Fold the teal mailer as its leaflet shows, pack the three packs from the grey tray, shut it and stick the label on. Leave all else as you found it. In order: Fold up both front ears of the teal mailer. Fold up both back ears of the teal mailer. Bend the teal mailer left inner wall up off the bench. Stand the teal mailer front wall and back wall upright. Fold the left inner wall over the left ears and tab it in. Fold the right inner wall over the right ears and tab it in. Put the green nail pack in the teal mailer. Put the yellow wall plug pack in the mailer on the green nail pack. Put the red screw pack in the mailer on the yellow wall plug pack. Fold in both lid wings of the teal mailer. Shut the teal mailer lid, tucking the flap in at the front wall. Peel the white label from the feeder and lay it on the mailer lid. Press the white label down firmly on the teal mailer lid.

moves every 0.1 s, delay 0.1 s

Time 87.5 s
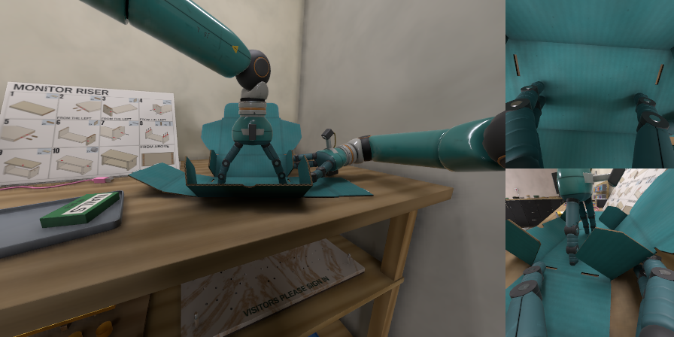C513 R528525359406523474473498596126t500425646i512577645m488575646e585499301 L501528351499600506600501501126t500576646i512426647m488426646e445448305 E497513

hold
Ri500494503
Ri500493503
Ri500492503 Lt500477506
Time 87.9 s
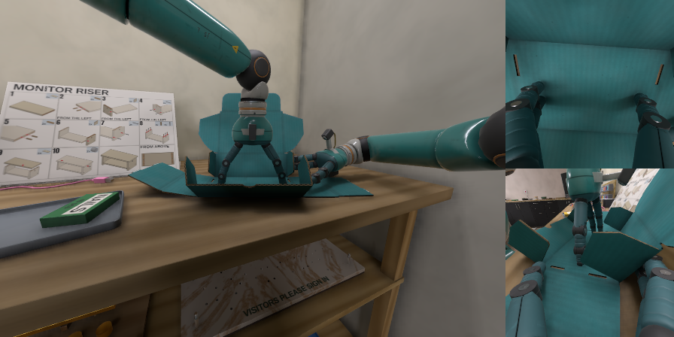C513 R528525359406523473472499596126t500425646i512578645m488575646e585499301 L501528351499600506600501501126t500576646i512426647m488426646e445448305 E497513

Ri500492503
Rt500498499i500499500m500501499
Rt500491495i500508497m500509496
Rt500482488i500517490m500519489 Li500499500m500520506
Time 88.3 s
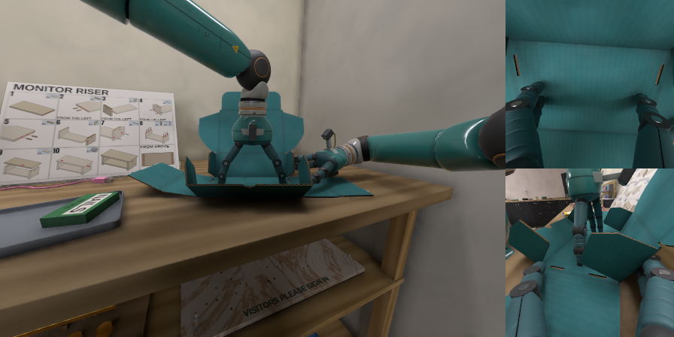C513 R528525358407523473472499596126t500422644i512579644m488577645e585499301 L501528351499600506600501501126t500576645i512427647m488426646e445448305 E497513

Rt500478483i500522486m500524485
Rt500482485i500518487m500519486 Lm500521506
hold
hold
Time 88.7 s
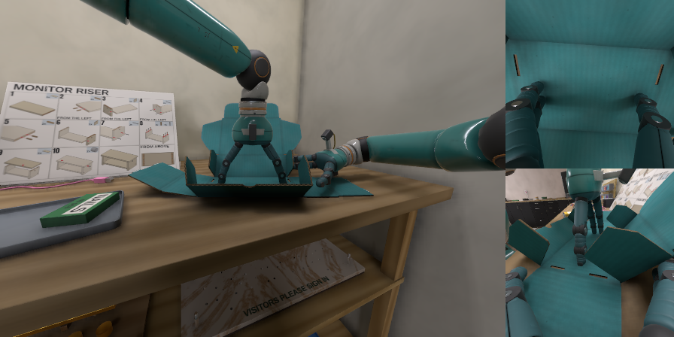C513 R528525358407523472471499596126t500401628i512600631m488599631e585499301 L501528351499600506600501501126t500576645i512426647m488426647e445448305 E497513

Ri500503497
hold
hold
R499503497502501501500e513505492
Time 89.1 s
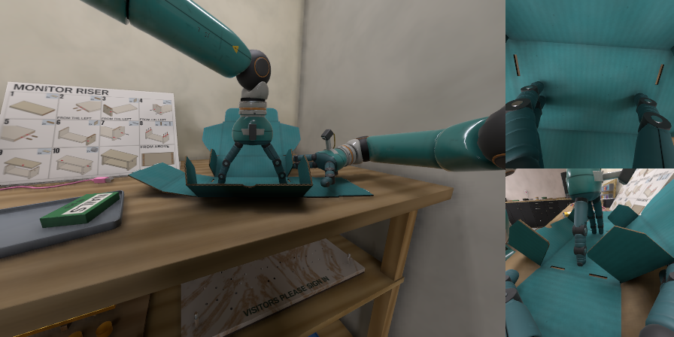C513 R528525358407523472471499596126t500398626i512603628m488601629e585499301 L501528351499600506600501501126t500576645i512426647m488426647e445448305 E497513

R497504491505502502500i500500499
R496504484506504502500 Lt500478507
R493504481507507503500i500500499
R490503483506511502500i500502498
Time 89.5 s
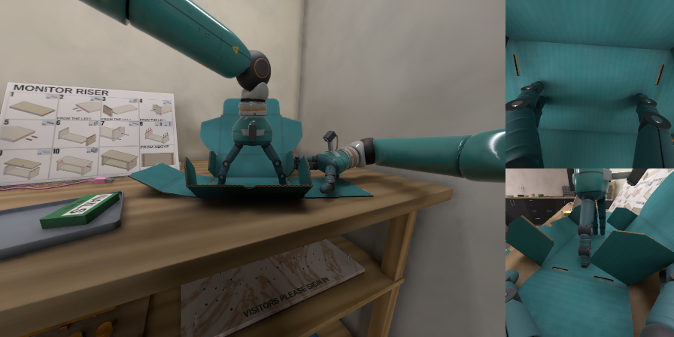C513 R526526353405522479477492597126t500398626i512601630m488601629e598507291 L501528351499600506600501501126t500576645i512426647m488426647e445448305 E497513

R487503487504513501500i500503497 Lt500478506
R486502493501513500500
R487499499497512500500i500503497
R491495504493507500500
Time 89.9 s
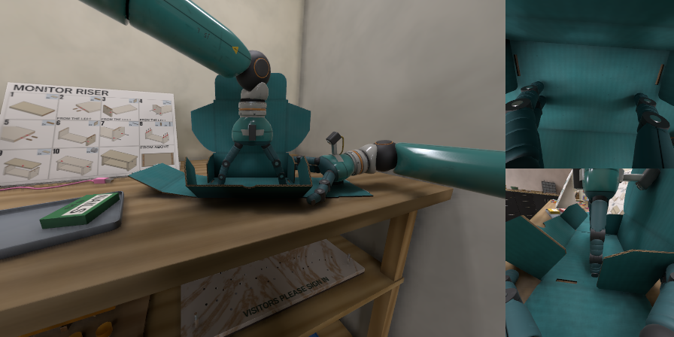C513 R521525350402521502499488599126t500398625i512601629m488601629e607512280 L501528351499600506600501501126t500576646i512426647m488426647e444448305 E497513

R496492507491502500500i500504497
R499492507491500500500
R500492506494500500500 Lt500479506
R501494505497500500500
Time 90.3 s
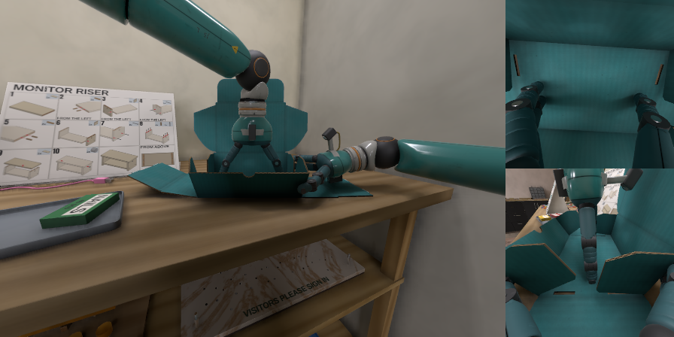C513 R521523351402521501501498600126t500397625i512605626m488601629e607510282 L501528351499600506600501501126t500575646i512426647m488426647e445448305 E497513

Ri500499500
Rt500501501i500498501
Lt500480506
Ri500501499
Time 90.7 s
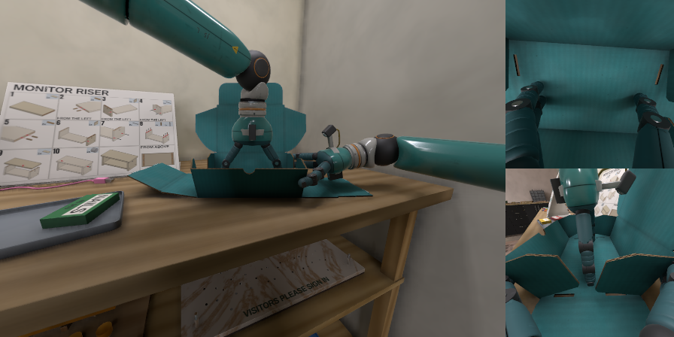C513 R521522352402521501501499600126t500397625i512602629m488601629e607510282 L501528351499600506600501501126t500575646i512426647m488426647e445448305 E497513

hold
Rt500501500i500500499m500490506
R500500502i500499500m500487508
Rm500487508
R501499502t500501501i500499500m500501499 Lm500520505
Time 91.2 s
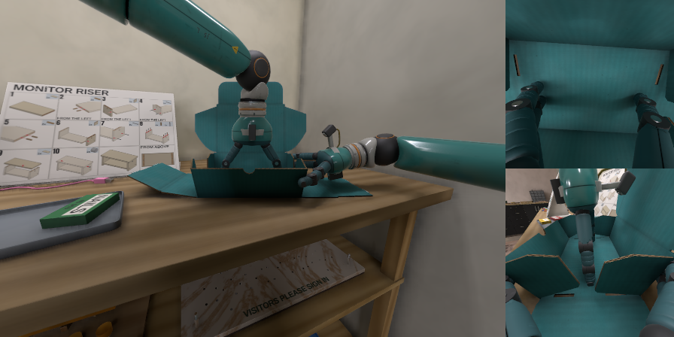C513 R521521352402521501501499600126t500398626i512599631m488590636e607510282 L500528351499600506600501501126t500575646i512426647m488426647e445448305 E497513

R502499501t500504504i500497503m500502499 Lt500481505
R502499501t500506505i500497502m500500499
R503499502m500498501
R503499502i500495503m500497501
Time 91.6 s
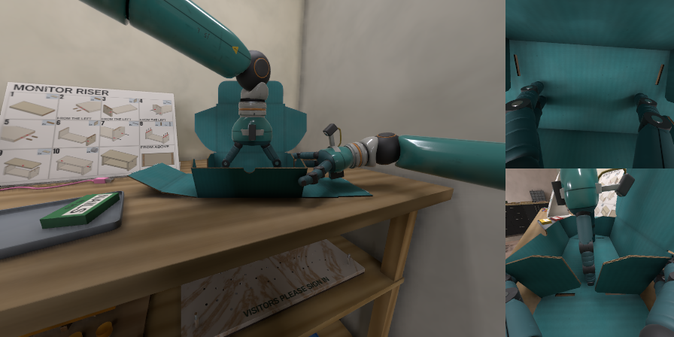C513 R522521352402521501501499600126t500402629i512598632m488590636e608510282 L500528351499600506600501501126t500576645i512426647m488427647e445448305 E497513

Rm500498501 Lt500480506
R502500502i500496503
R502500502t500503502m500498501
Rt500504503i500496503m500497502
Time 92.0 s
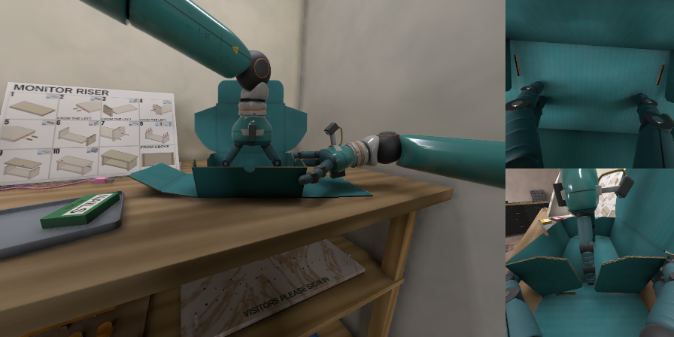C513 R523520352402521501501500600126t500403629i512595633m488589636e608509282 L500528351499600506600501501126t500576645i512426647m488427647e445448305 E497513

Rm500497502
Rt500504503i500496502m500497502 Lm500519505
Rt500505503i500495502m500496502
Rt500505504i500495503m500494503 Lt500479507
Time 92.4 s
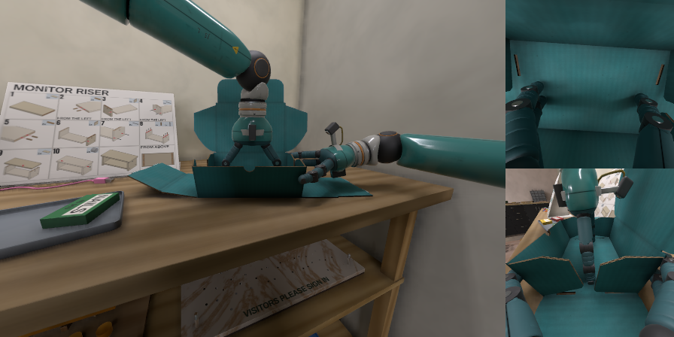C513 R523520352402521501501500600126t500404631i512593635m488587638e608509282 L500528351499600506600501501126t500576645i512426647m488427647e445448305 E497513

Rt500506504m500493503
Rt500507505i500496503m500492505 Lm500518506
Rt500508505i500495502m500492504
Rt500508506i500494503m500491505
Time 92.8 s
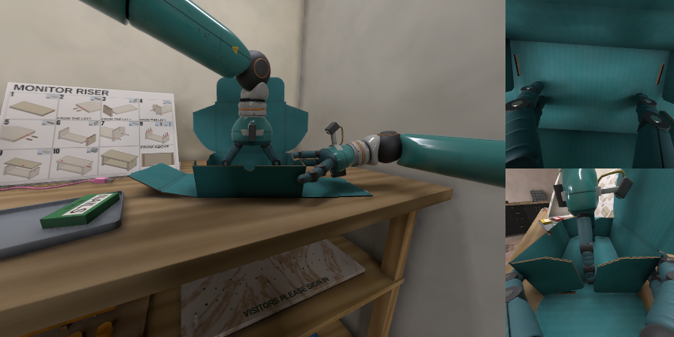C513 R523520352402521501501500600126t500407633i512590637m488584639e608509282 L500528351499600506600501501126t500575646i512426647m488426647e445448305 E497513

Rt500509505i500495502m500490505 Lt500480506
Rt500509505i500496502m500489505
Rt500510505i500496502m500487505 Lt500481506m500518505
Rt500509505i500496502m500487505
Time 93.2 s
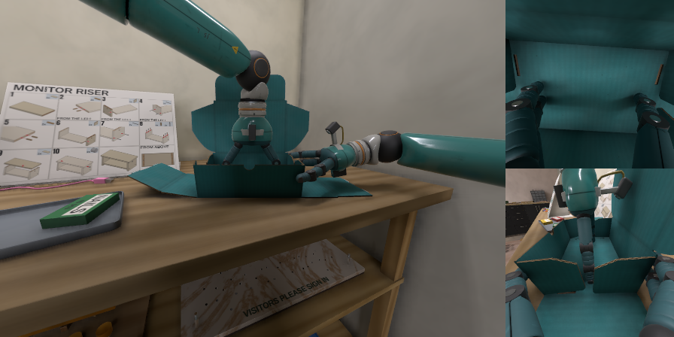C513 R523520352402521501501500600126t500412635i512584639m488580641e608509283 L500528351499600506600501501126t500575646i512426647m488426647e445448305 E497513

Ri500491504
Rt500508505i500492504m500489505
Rt500514507i500488506m500483507 Lt500481505
Rt500515508i500488506m500482508 Lm500518504
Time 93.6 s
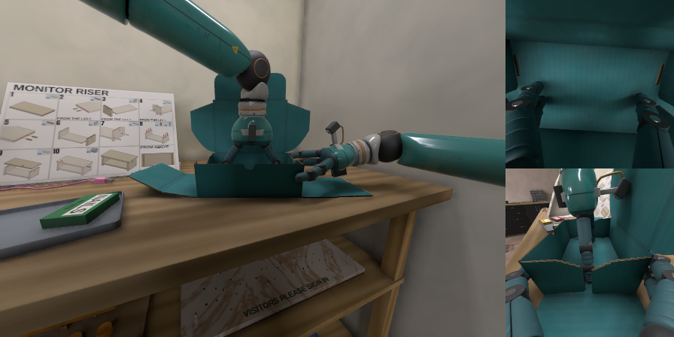C513 R524520352402521501501500600126t500415638i512578642m488577643e608509283 L500528351499600506600501501126t500575646i512426647m488426647e444448305 E497513

Rt500519510i500482508m500476509 Lt500482505
Rt500515508i500486506m500479507
Rt500510505i500492504m500485505 Lm500518505
R495503499t500507504i500497502m500491504 L498517499t500487502i500507500m500514502
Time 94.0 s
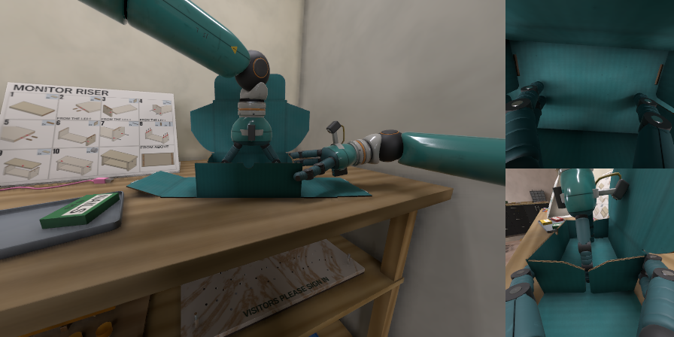C513 R524520352402521501501500600126t500416640i512574645m488574646e608508283 L500528351499600507600501501126t500575645i512425647m488426646e444448305 E497513

R494503498t500505503i500498501m500494503 L499513499t500486501i500513500m500515501
R492502498t500505502i500499500m500495502 L501508499t500486501m500514501
R492501497t500504502i500499500m500496502 L502501498t500486501i500511500m500514501
R494500497t500503502i500501500m500496502e501497501 L501493496t500488501i500511500m500513500
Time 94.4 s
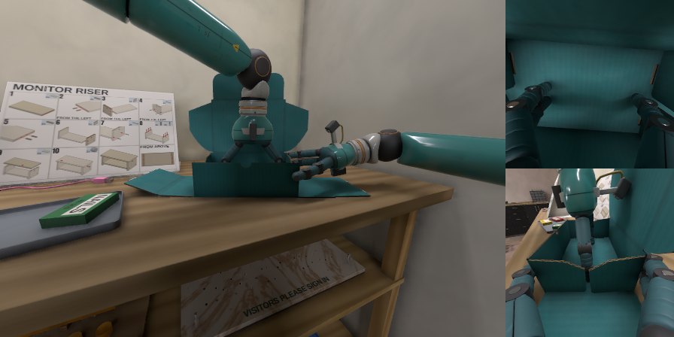C513 R522519351402521501501500600126t500416640i512577644m488577645e608509282 L501527350498600506600502501110t500566645i512439647m488439647e445447304 E497513

R497500498500499500500m500496502 L499486493t500491501i500511500m500512500
Rt500503502 L498479492500500501500t500493500i500511500m500512500
Rm500496501 L494474492500500499500t500494500i500511500m500512500
Ri500499500m500497501 L490472494500501497500t500493500i500511500m500512500
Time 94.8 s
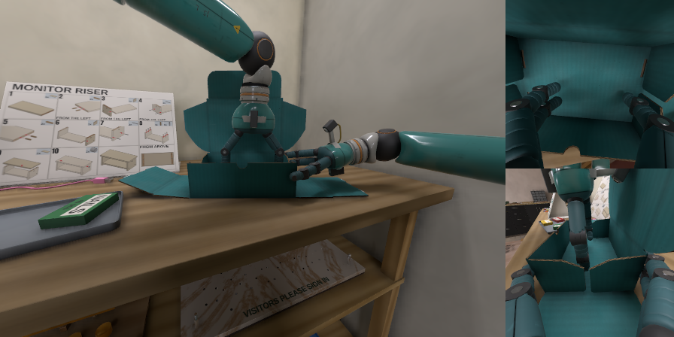C513 R521519351402521500500500600126t500414640i512579644m488577645e608508282 L499517346497600506600503501082t500554646i512455647m488456647e443441303 E497513

L484474496500502496500t500492500i500512500m500512500
L478480497500501495500t500490500i500512500m500512500
L471485499500501494500t500490500i500512500m500512500
L467490499500501493500t500490500i500512500m500512500
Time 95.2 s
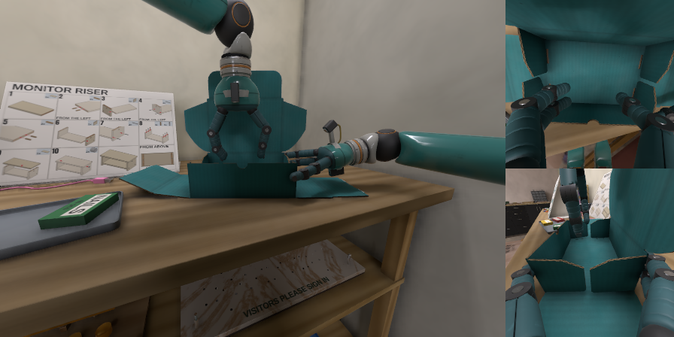C513 R521519351402521500500500600126t500414640i512579643m488578645e608508282 L488508346506600507600494499056t500543646i512469647m488470647e428436300 E497513

L466493499500500493500t500490500i500505500m500505500e461497488
L465495499500500493500t500488500i500506500m500505500
L465498500500501493500t500488500
L465502500500501493500t500493499i500503499
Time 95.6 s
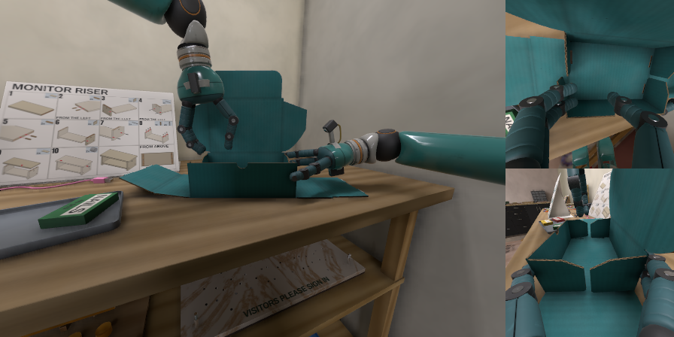C513 R521519351402521500500500600126t500415640i512579643m488578644e608508282 L475506345515599507599485498038t500531646i512475647m488476647e411436294 E497513

L465507500500501492500t500484495i500514496m500513496
L467510500500500491500t500496500i500501500m500501500
L469512500500500492500t500490497i500507498m500507498
L474515500500501493500t500503503i500494502m500494502
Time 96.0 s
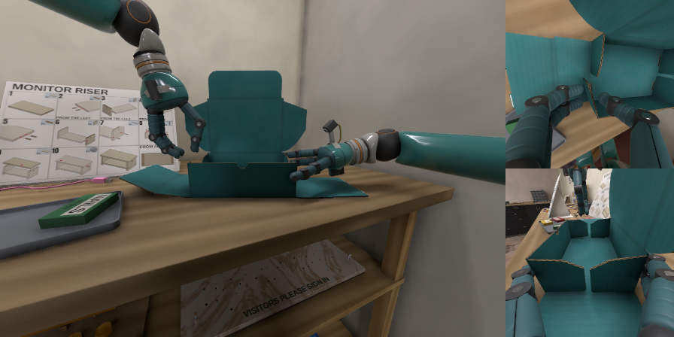C513 R521519351402521500500500600126t500415640i512579643m488578644e608508282 L459511345529595507596471497019t500519643i512483645m488483645e396442286 E497513

L484519500499501494500t500503502e486511492
L493522500500500495500t500505502e493511498
L497523500500500496500e496510500
L501518500500500497500e499508502
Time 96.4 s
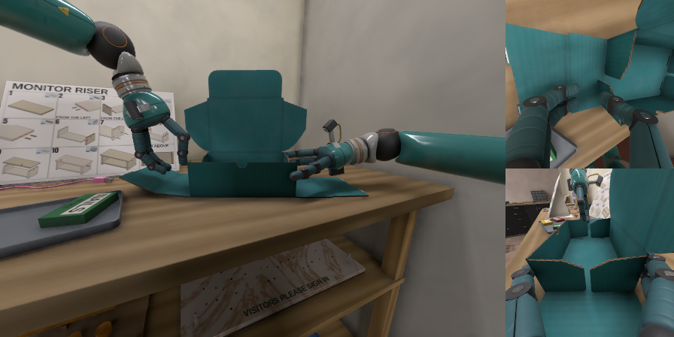C513 R521519351402521500500500600126t500415640i512579643m488578644e608508282 L456520345536593507593464497030t500524646i512477647m488477647e391447284 E497513

L508512500500500498500
L515505500
L517502500
L517500500
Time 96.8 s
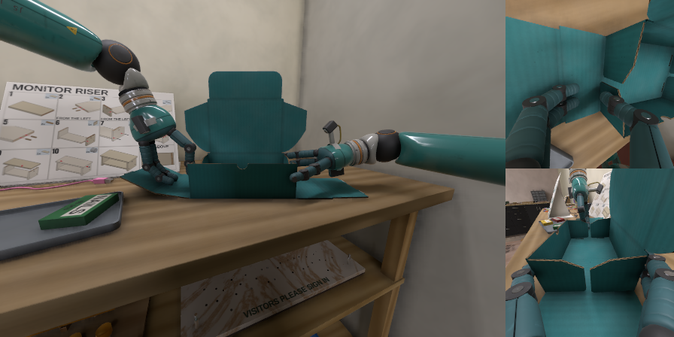C513 R521520351402521500500500600126t500415640i512579643m488578644e608508282 L461522345537593507593463497030t500524646i512477647m488477647e393449287 E497513

L515500500
L507499500
L491496500
R500500500 L477491500
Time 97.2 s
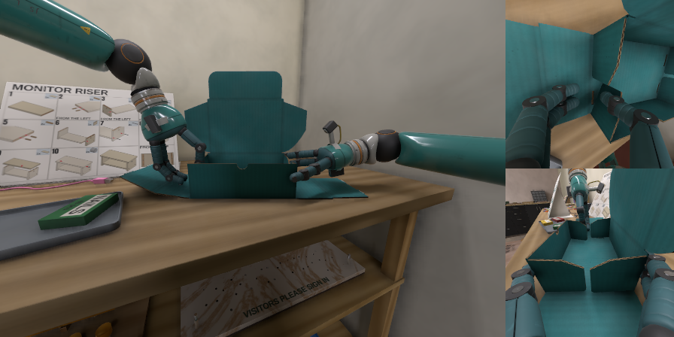C513 R521520351402521500500500600126t500415640i512579643m488578644e608508282 L464521345537593507593463497030t500524646i512477647m488477647e394448287 E497513

L470488502498500498500
L469486504497500496500
L469485506496501494500
L469487506496501494500
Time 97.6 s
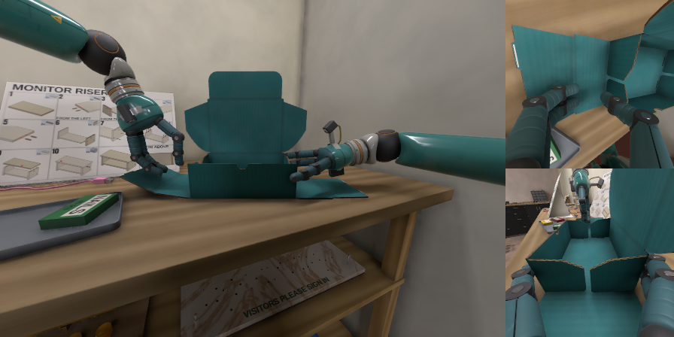C513 R521520351402521500500500600126t500415640i512579643m488578644e608508282 L450515346542591503591458498030t500524646i512477647m488477647e388449282 E497513

L468493505497500494500
L470501504498500495500e493504493
L476506503499500497500
L483507502500500498500
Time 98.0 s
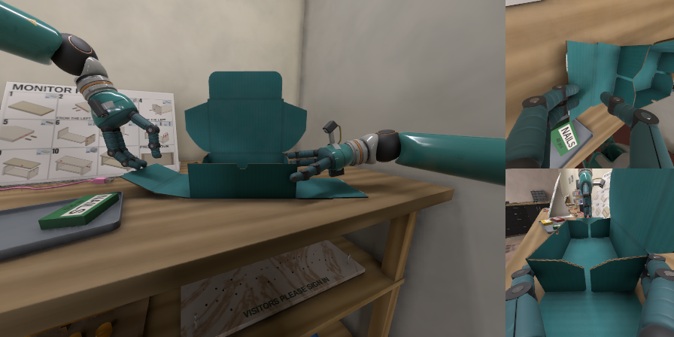C513 R521520351402521500500500600126t500415640i512579643m488578644e608508282 L438514348549587500587451499030t500524646i512477647m488477647e385451279 E497513

L492504500
hold
hold
hold
hold
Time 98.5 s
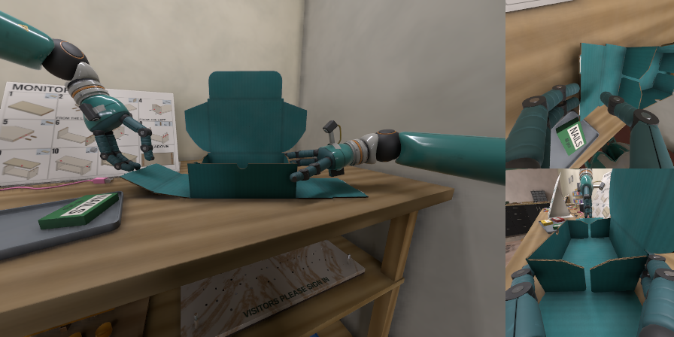C513 R521520351402521500500500600126t500415640i512579643m488578644e608508282 L436515348550587500587450499030t500524646i512477647m488477647e384452279 E497513

hold
R500499499
R500499498 L500500499
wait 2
R500499500
hold
L498501500t500495500i500506500m500506500
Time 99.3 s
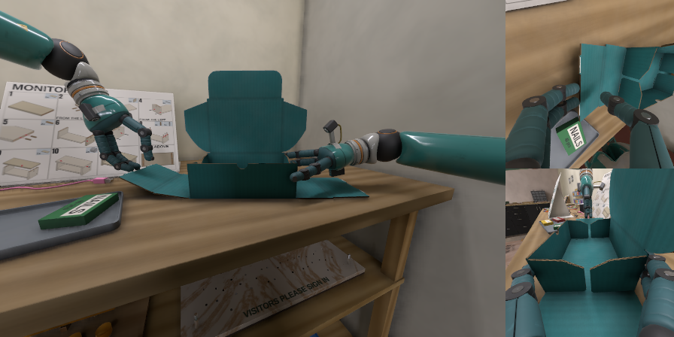C513 R521519350402521500500500600126t500415640i512579643m488578644e609508282 L436515348550587500587450499030t500524646i512477647m488477647e384452279 E497513

L495505500
L494511500500501500500t500495500
L497516500t500493498i500506498m500506498
L503516500t500499500i500501500m500501500
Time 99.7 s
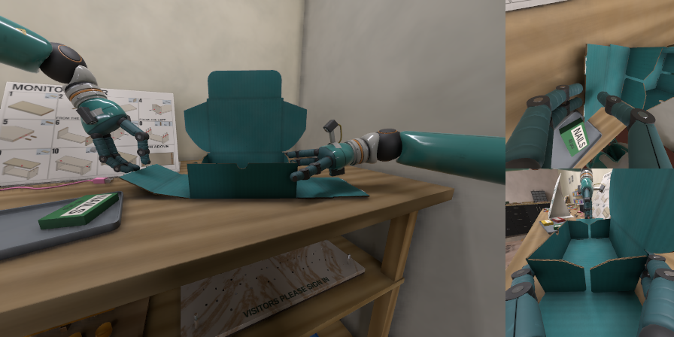C513 R521519350402521500500500600126t500415640i512579643m488578644e609508282 L434518348550587500587450498019t500519645i512483647m488483647e384454279 E497513

L511511500
L517503500
L519495500
L520488500500500501500
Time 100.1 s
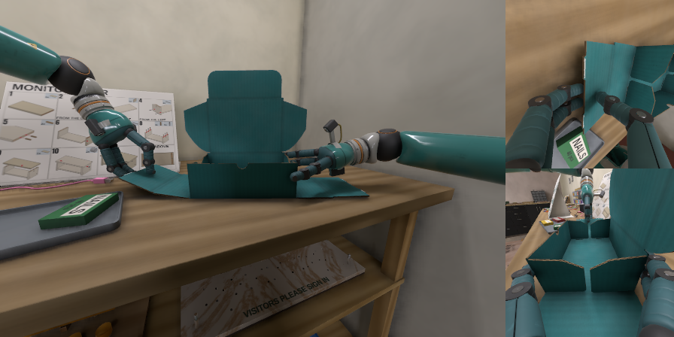C513 R521519350402521500500500600126t500415640i512579643m488578644e609508282 L439522348550587500587450498017t500518645i512483647m488484647e385455281 E497513

L521483499500500503500
L521480499501500506500
L521478499501500508500e514480508
L523477499501500509500
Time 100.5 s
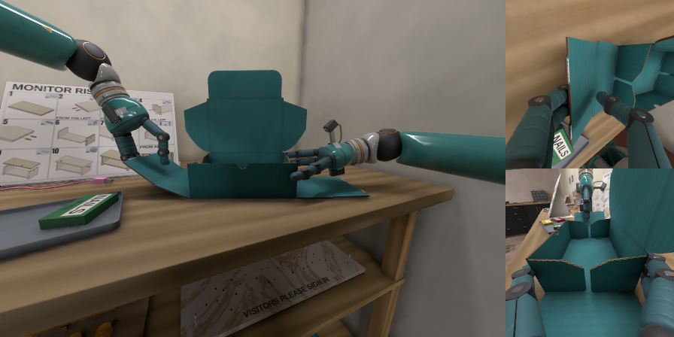C513 R521519350402521500500500600126t500415640i512579643m488578644e609508282 L448514348544590501590456498018t500518645i512483647m488483647e389448283 E497513

L525479499501500510500
L525481500501499511500
L527484500501499512500
L529487499501500512500i500501499
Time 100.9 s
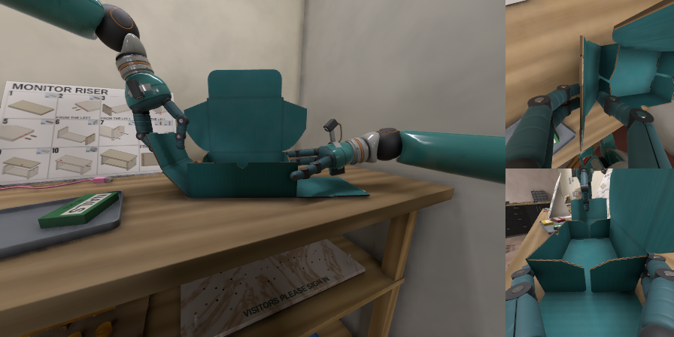C513 R521519350402521500500500600126t500415640i512579643m488578644e609508282 L458505348529596502596471498018t500518645i512483647m488483647e399440288 E497513

L528490499501500511500
L521493500501500508500
L506495500500500503500m500501499
L488497500499500496500
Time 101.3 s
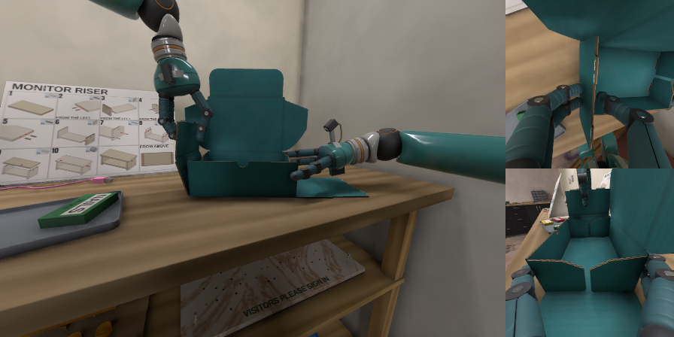C513 R521519350402521500500500600126t500414640i512579643m488578644e609508282 L468501347515599503599485498018t500518645i512483646m488483647e408436292 E497513

L473499501499500490500
L465502501499500486500e464511480
L462503500499501483500e463514478
L463503500499501482500
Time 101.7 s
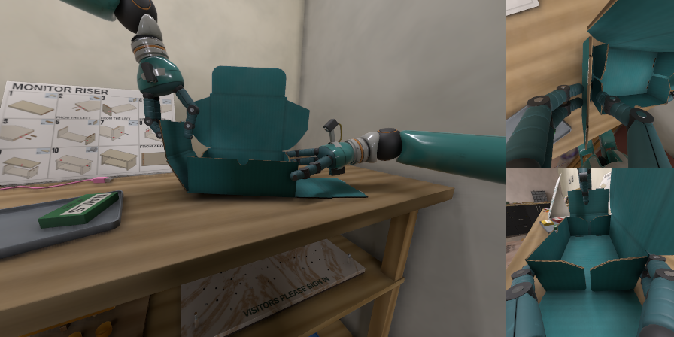C513 R521519350402521500500500600126t500415640i512579643m488578644e609508282 L457501348531595502595469498018t500518645i512483646m488483646e394440285 E497513

L464501501500500482500
L467501502500501483500
L472501503502503484500
L477502505505504484500
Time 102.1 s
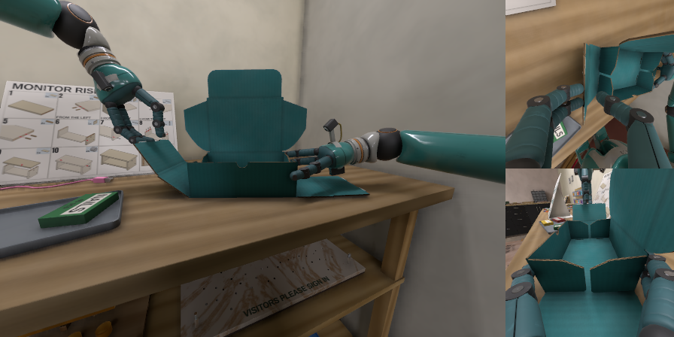C513 R521519350402521500500500600126t500415640i512579643m488578644e609508282 L442501348555584501584445497018t500518645i512483646m488483646e384449278 E497513

L482503507508505486500
L485505508510506487500
L487506509511506487500
L488508510511505488500
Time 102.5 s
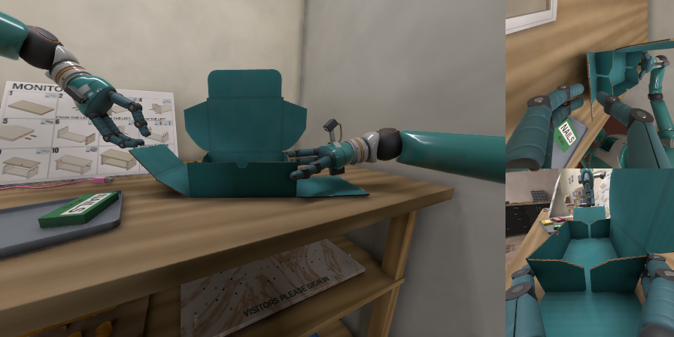C513 R521519350402521500500500600126t500415640i512579643m488578644e609508282 L435502352572569506569430482018t500518645i512483646m488483646e380456275 E497513

L492511509511505489500
L497517509510505490500e503518506
L503524509508504491500
L507527508507502493500
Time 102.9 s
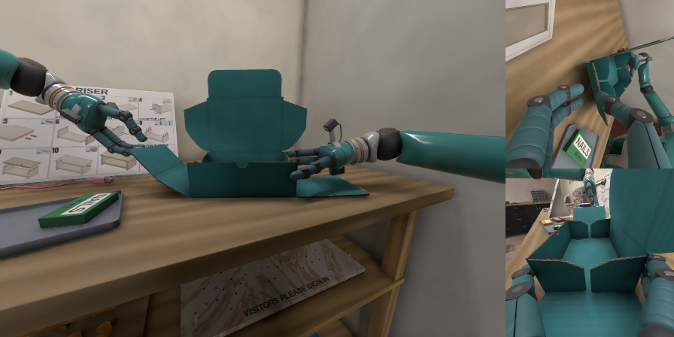C513 R521519350402521500500500600126t500415640i512579643m488578644e609508282 L433510356584553510553423465018t500518645i512483646m488483646e381465278 E497513

L508525506506501496500
L506517504504501498500
L503508502
hold
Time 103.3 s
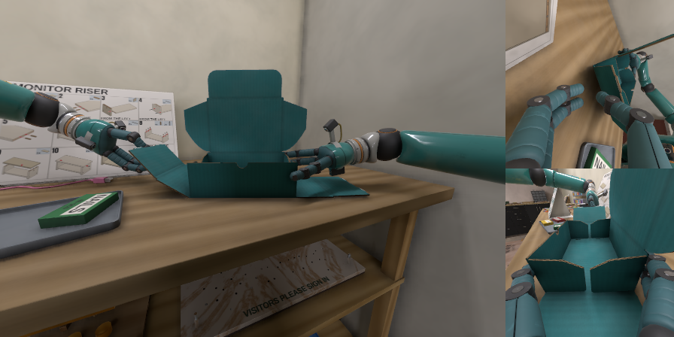C513 R521519350402521500500500600126t500415640i512579643m488578644e609508282 L435517358587549512549423459018t500518645i512483646m488483646e383471279 E497513

hold
hold
hold
L507500500500499500500
L516501499500498499500
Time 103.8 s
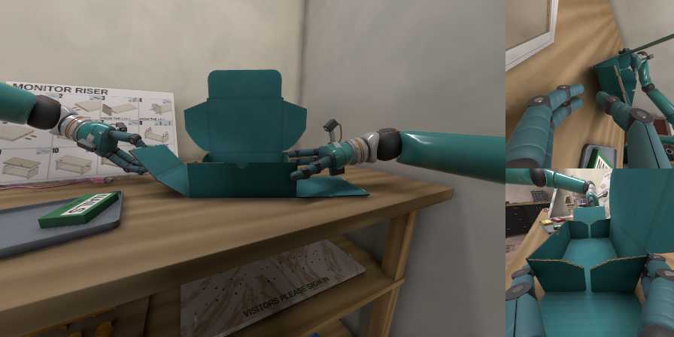C513 R521519350402521500500500600126t500415640i512579643m488578644e609508282 L436517358586549512549423459018t500518645i512483646m488483646e383471279 E497513

L523501498500497499500
L527499498500496500500
L527493498500495500500
L526488499500495500500
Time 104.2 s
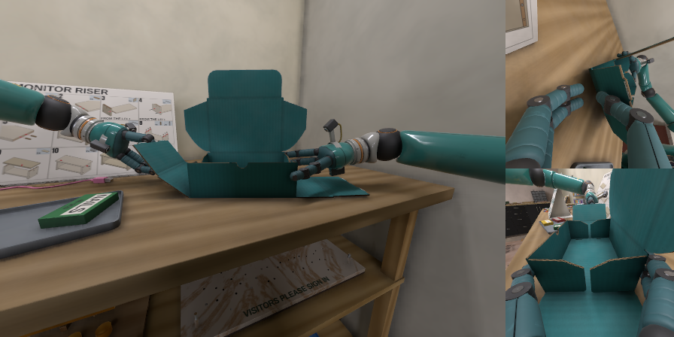C513 R521519350402521500500500600126t500415640i512579643m488578644e609508282 L448516358586548517551423462018t500518645i512483646m488483646e381470278 E497513

L527487499500497500500e501488501
L529489499500498500500
L529493500
L529496499500499501500
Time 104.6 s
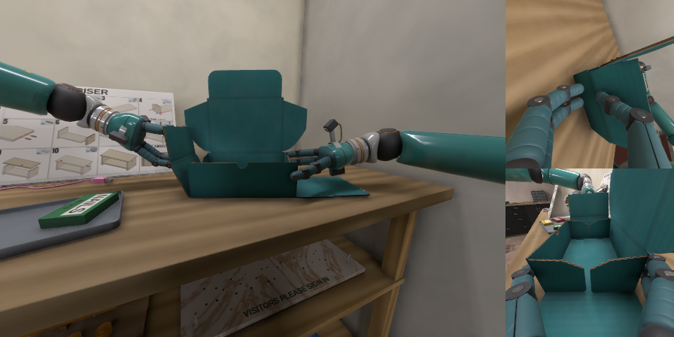C513 R522519350402521500500500600126t500415640i512579643m488578644e609508282 L460512358585548521552423464017t500518645i512483646m488483646e382466279 E497513

L523498497500497505500
L517499496500496510500
L511501494500495513500
L509502492500494516500t500504502m500500501
